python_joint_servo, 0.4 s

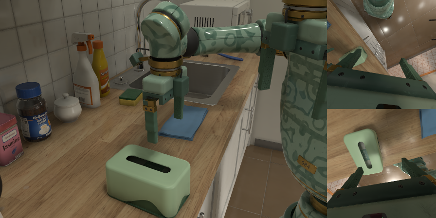R joints 95 18 -70 83 138 -139 -12, 521 -75 155, -1 1 -100, -77 -64 1, 110. L joints 134 34 -94 108 -96 118 -145, 392 122 282, 0 0 -100, 0 100 0, 110. Torso joints 313. Camera 737 447 462, -33 -84 -43, -93 37 0
right.servo_j([1.651, 0.306, -1.215, 1.444, 2.416, -2.431, -0.218])
right.gripper.move(0.110)
left.servo_j([2.345, 0.589, -1.642, 1.883, -1.680, 2.067, -2.532])
left.gripper.move(0.110)
torso.move(0.313)

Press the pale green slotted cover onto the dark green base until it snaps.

finish()
